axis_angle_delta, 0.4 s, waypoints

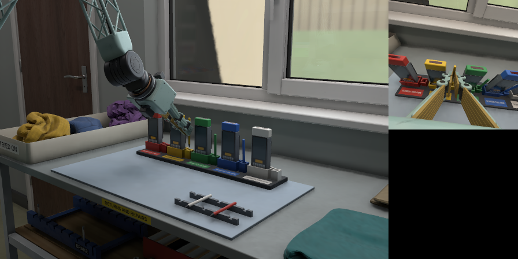R 616 -483 132, 77 0 -64, 0 -100 0, 6. Base. Camera -414 -1410 439, 74 64 -22, 65 -76 0

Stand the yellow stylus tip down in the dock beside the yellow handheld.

position: 0.1 0.0 -2.2; gripper: 0.0
base: 0.0 0.0 0.0
